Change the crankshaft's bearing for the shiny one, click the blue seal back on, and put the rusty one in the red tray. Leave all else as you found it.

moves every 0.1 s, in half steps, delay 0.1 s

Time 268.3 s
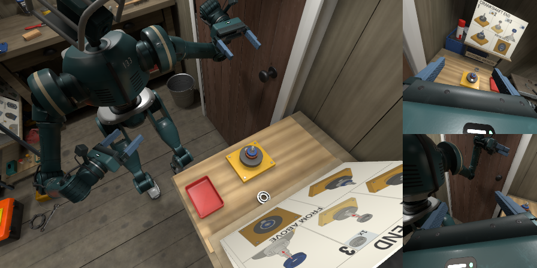C554 R431635352551507586583470453110e346673330 L529605408550529419417489445110e512655488

hold
B502498505
B506494517
B513489533
B519484548
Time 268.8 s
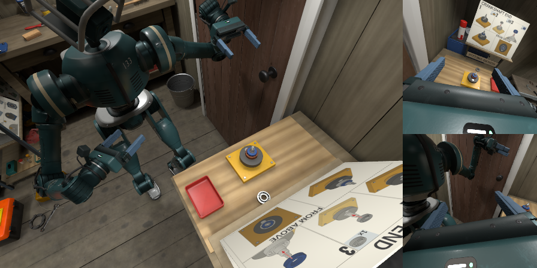C554 R433635351548507587584470456110e348673328 L530605410553529420419489443110e510655489

B525480561
B528478569
B529477572
B528478570
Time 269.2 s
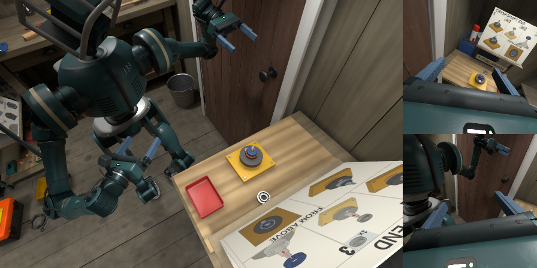C554 R445635345532507594591470471110e365673309 L530605421566529431430489429110e498655494

B526480565
B521483554
B515487540
B509493524
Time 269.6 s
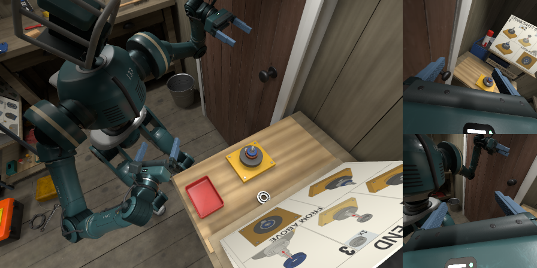C554 R459635342515507599595470488110e387673292 L529605431577529444444489418110e483655499

hold
hold
hold
hold
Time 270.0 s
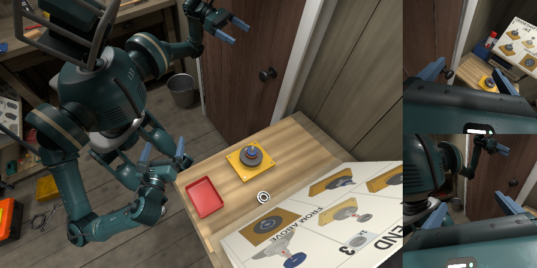C554 R461635342512507599595470491110e393673288 L529605434579529446446489416110e480655499

hold
hold
R504502501497502505464 L502516488502506500470
R508506500492506510500 L503536474503512503500
R516512501486512516500 L508560455507520506500
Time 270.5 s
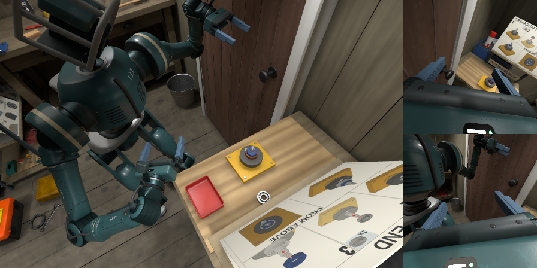C554 R461635342513508599595471490110e393673288 L529606433578529445445490417109e480656499

R520516500483518521500 L509578439509528506500
R522516501481520524500 L509586428509532506500
R524516501480520526500 L508586422509534504500
R524516501482522527500 L507580418509534504500
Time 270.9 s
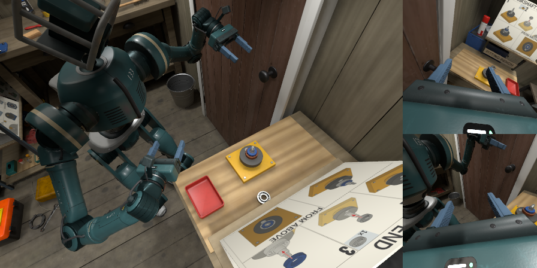C554 R465638343521522595597483482074e392668284 L531621421566536433431492428080e477662497

R523518499482524525500 L506576415509532506500
R521516498483524523500 L506568413510522508500
R521514498485522521500 L506562413516510512500e554416514
R519512498488520518500 L507548430516500510500e557384518
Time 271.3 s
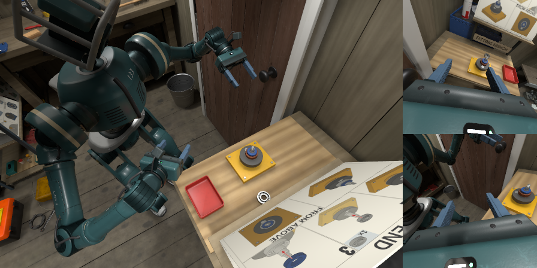C554 R470641343531538587595498468074e393662280 L532637403548543424418493444080e479660497

R513510499491516512500 L506536450514496509500e553398503
R510508500492512510500 L506528462512494509500e548458475
R510508500492512510500 L506524462510492508500e548512447
R515508499492516510500 L507528446514492509500
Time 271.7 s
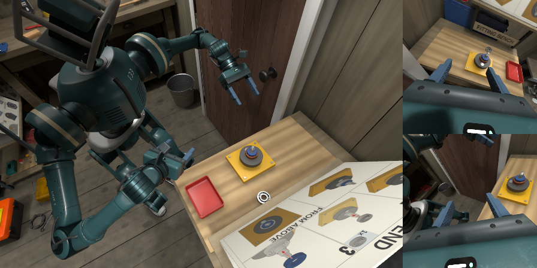C554 R473643342536548580590505457074e394659279 L533645390545555430419493442080e491643497

R516512499488522516500 L506536422520490512500
R521514498488526518500 L504538403524490513500
R523516497488530520500 L504536396526488514500
R521516496486530517500 L503534398526488514500
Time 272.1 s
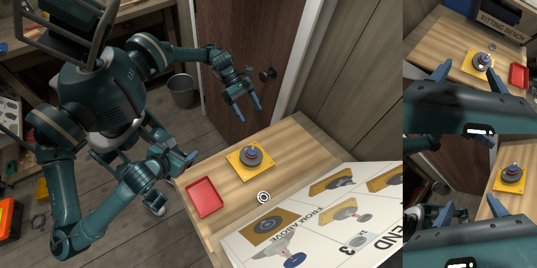C554 R477646342541558570582511443074e397655277 L535652376545567440423494436080e504654473

R521514498486530517500 L502532402524488513500
R521514498486532516500 L501528416522490513500
R521514496488534516500 L500518441514492509500
R521512496489534514500 L501510465509494504500
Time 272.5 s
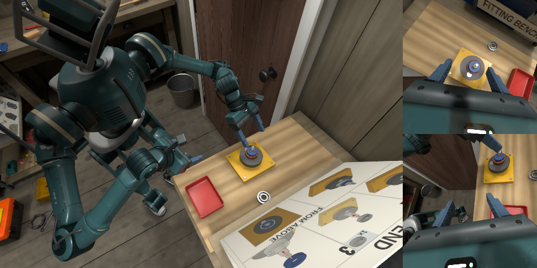C554 R481649342547569555565514426074e402650277 L535658355541580457429499430080e511654444

R521512498487534512500 L501506484
R519514498487534512500 L502502492
R519514496490534510500
R517510495490530508500
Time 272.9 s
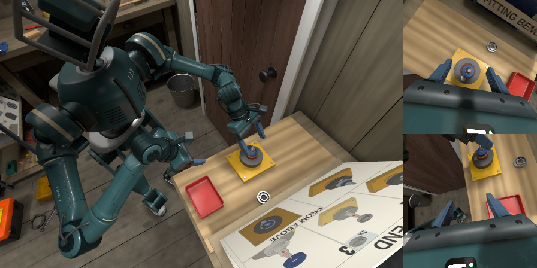C554 R485652341552578536544512411074e409646278 L535660350541583462431501428080e511653437

R513508497492522507500
R508504500495512503500
R504504499498506502500
R500500500
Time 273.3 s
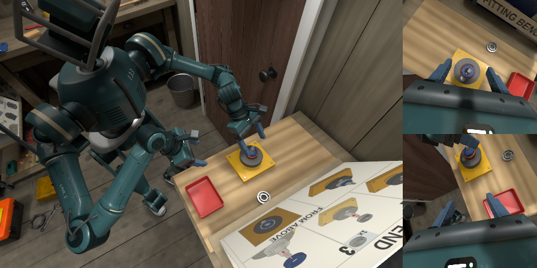C554 R488654340553582523528509404074e414644280 L536660350541583461431500428080e511653437

hold
hold
R500500500
L500502500500500502468
L500514500
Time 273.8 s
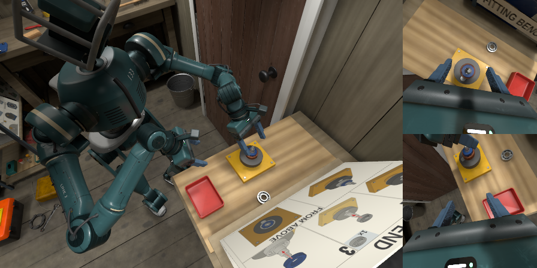C554 R488654340553582522527509404074e415644280 L535660350541583461431500428080e511653437

L498528500500500500500
L496540501
L496544501500500500487
L498536500
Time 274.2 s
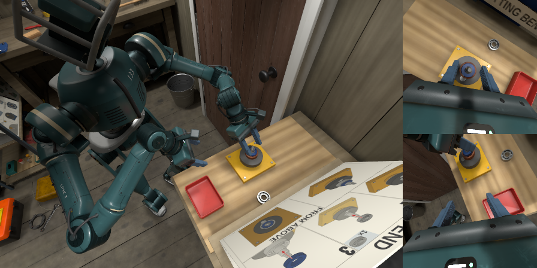C554 R488654340553582522527509404074e415644280 L535666350541583461431500428046e510655438

L500528500
L500514500
hold
hold
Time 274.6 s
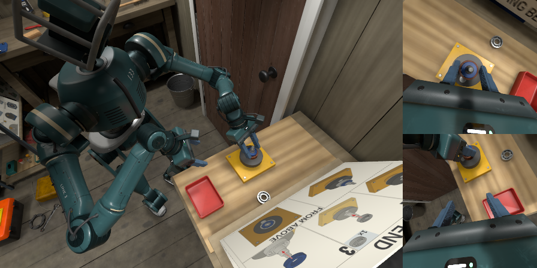C554 R488654340553582522527509404074e414644280 L535671350540583461431500428046e509658440

L500500500500500500460
L500500500500500500460
L500500500500500500460
hold
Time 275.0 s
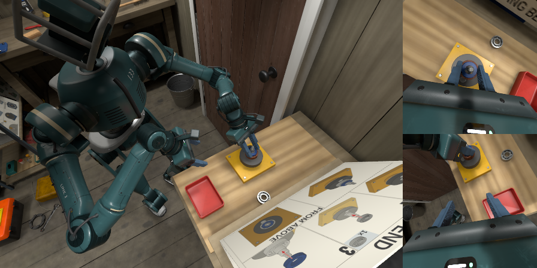C554 R488654340553582522527509404074e414644280 L535671350541583461431500428035e509658440

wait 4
L500492500
R502500500 L500480500
R514502503500502500500 L500450500
R531504509498504500500 L503428503
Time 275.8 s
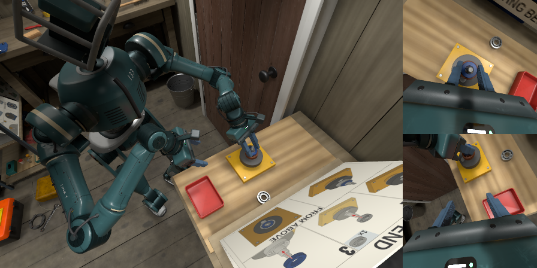C554 R489654340553582522527509404074e415644280 L535668350541583461431500428034e509657439

R558508514497508497500 L526432520
R579510521497512497500 L550448543
R593510524495514497500 L572470564
R595510524495514497500 L583492573
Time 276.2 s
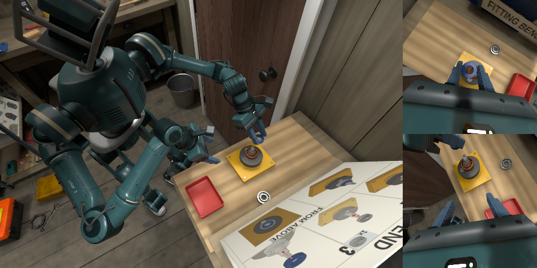C554 R502655344555582517521507402074e423643285 L542655356540583461431500428034e512651440

R595512524495514497500 L588502576
R597510525495514495500 L585504573
R595510524495514495500 L567502559
R588510521495514495500 L546502542
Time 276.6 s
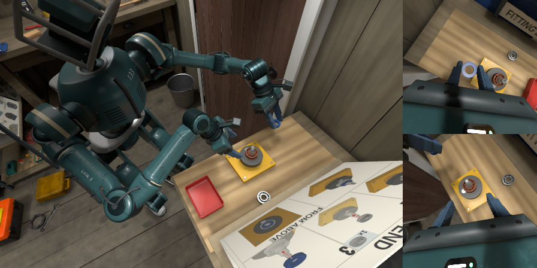C554 R522658348558581508511503401074e436640297 L559655371540583461431500428034e513648452

R566506516497510495500 L522500521
R541504509499506496500
R523500505498504498500
R512500502
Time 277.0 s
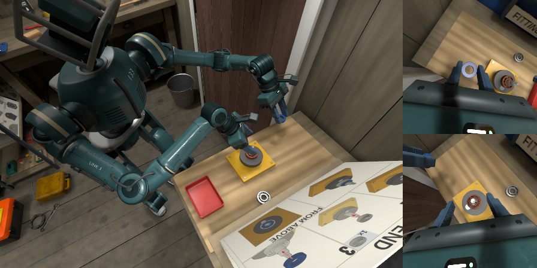C554 R534659351560580503504500400074e444638307 L563655375540583461431500428034e512647456

L500500500
hold
hold
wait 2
R500520498500500500491
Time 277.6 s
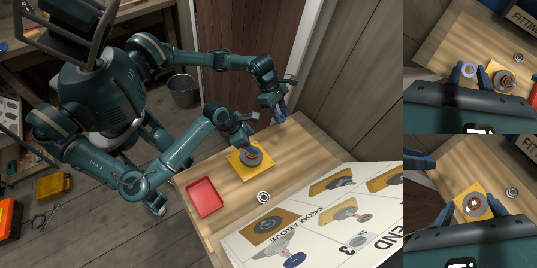C554 R535659351560580502504500400074e445637308 L563655375540583461431500428034e512647456

R501542494
R504560493
R503564495500500498495
R501554496
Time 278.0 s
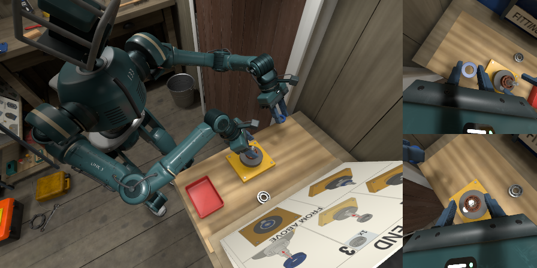C554 R536668350560580502504500400061e444641308 L563655375540583461431500428034e512647456

R498536498500500500500
R500516500
hold
hold
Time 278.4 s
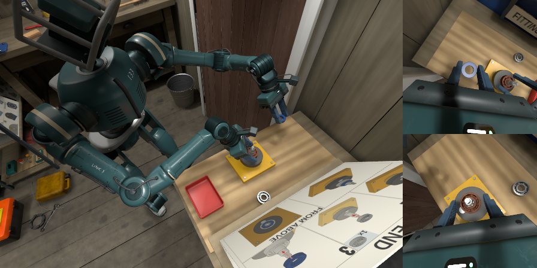C554 R536675350560580502504500400060e442645308 L563655375540583461431500428034e512647456

R500498500500500500460
R500498500500500500460
R500500500500500500460
R500500500500500500460
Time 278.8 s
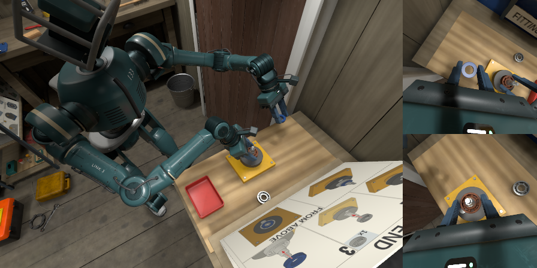C554 R536675350560580502504500400047e442645308 L563655375540583461431500428034e512647456

R500500500500500500490
R500500500500500500490
R500500500500500500490
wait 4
R500486500
R500468500
R500440500
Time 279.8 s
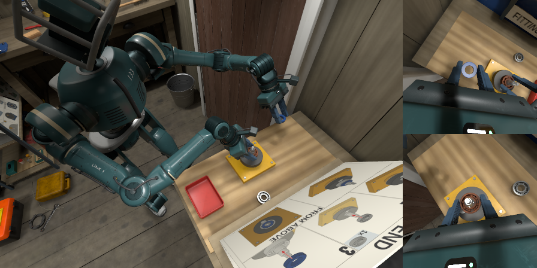C554 R536674350560580502504500400046e442645308 L563655375540583461431500428034e512647456

R497424495
R488430471500506500500
R476450440500512500500
R466478411500518500500
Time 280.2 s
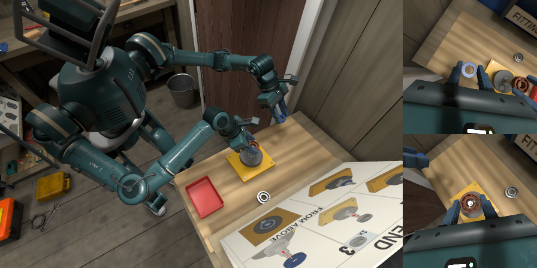C554 R535661348560580501502500400046e443638306 L563655375540583461431500428034e512647456

R460500398500522502500
R457516393500524502500
R457524393500522500500
R464548409500518500500
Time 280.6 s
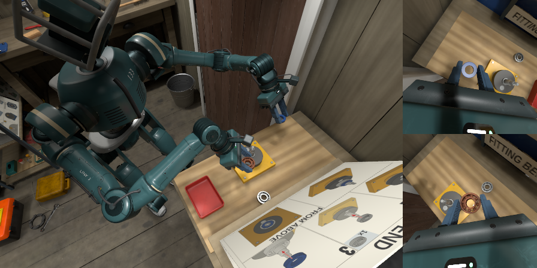C554 R527659328559580492488500401046e435639294 L563655375540583461431500428034e512647456

R472574429500514500500
R482596459500508500500
R493602484
R498594498
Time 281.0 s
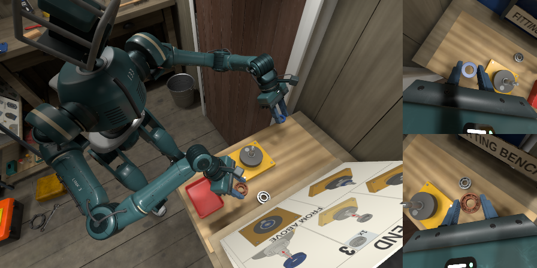C554 R520673313559580487478500403046e424646287 L563655375540583461431500428034e512647456

R500580500
R500554500
R500532502500500500515
R500514500
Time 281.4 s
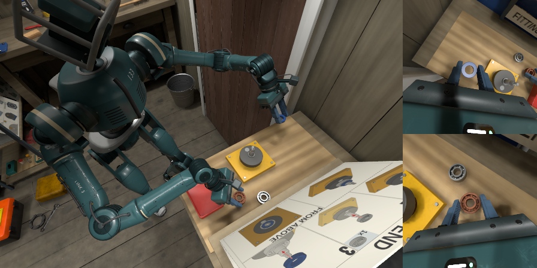C554 R520690312559580486478500403046e421654289 L563655375540583461431500428034e512647456

hold
hold
hold
hold
R500482500
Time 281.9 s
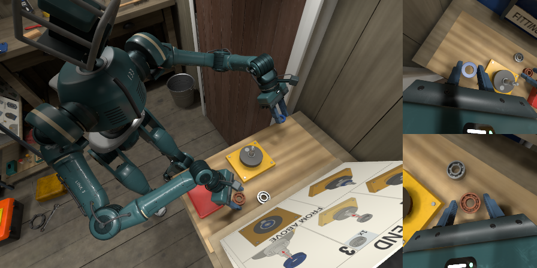C554 R520692312559580486478500403061e421655289 L563655375540583461431500428034e512647456

R504462501500502500513
R525444499500504500500
R549442500500506500500
R578462498500510498500
